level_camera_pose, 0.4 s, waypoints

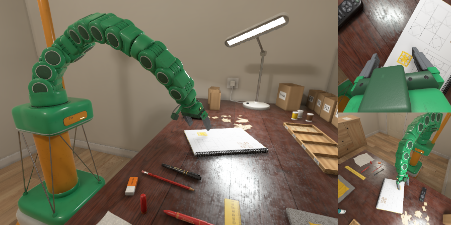R 136 301 752, 41 86 30, 69 -8 -72, 94. Camera 1103, 0 30 95, 100 1 0
R534575438541586530569492428094

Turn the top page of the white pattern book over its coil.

R533577436542586530570491429094
